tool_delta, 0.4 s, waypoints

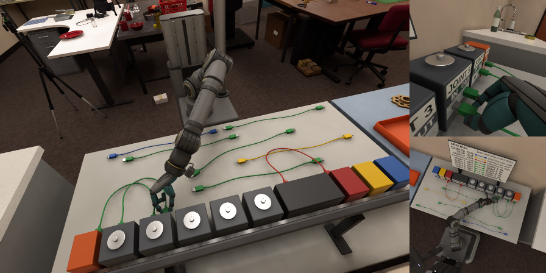R -170 559 237, 10 82 -57, -98 -2 -20, 6, tips 13 26 104, 13 52 106, 5 37 55. Base. Camera 611, -7 72 69, 100 9 0

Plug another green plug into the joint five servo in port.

R503500501500500500494t501506499i501494498m500500500
